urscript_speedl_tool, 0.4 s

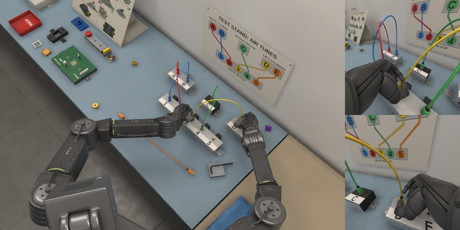R 263 1164 672, -46 73 50, 73 0 68, 10, tips 14 24 91, 14 56 92, 5 37 62, -9 34 56, -18 33 50. L 73 1161 694, 66 73 15, 22 0 -97, 0, tips 15 -30 91, 16 -45 92, 6 -37 58, -8 -34 52, -17 -33 47. Base. Camera 1235, -1 86 51, 100 1 0

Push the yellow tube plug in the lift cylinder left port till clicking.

speedl(in_tool([0.000, 0.000, 0.000, 0.00, 0.00, 0.00]), a=5) # right
rq_move(225) # right
set_thumb([0.000, 0.000, 0.000]) # right
set_index([0.000, 0.000, 0.000]) # right
set_middle([0.000, 0.000, 0.000]) # right
set_ring([0.000, 0.000, 0.000]) # right
set_little([0.000, 0.000, 0.000]) # right
speedl(in_tool([0.008, -0.001, 0.008, 0.00, 0.00, 0.00]), a=5) # left
rq_move(255) # left
set_thumb([0.000, 0.000, 0.000]) # left
set_index([0.000, 0.000, 0.000]) # left
set_middle([0.000, -0.003, -0.005]) # left
set_ring([0.000, -0.001, -0.003]) # left
set_little([-0.002, -0.003, -0.004]) # left
set_base([0.000, 0.000, 0.000])
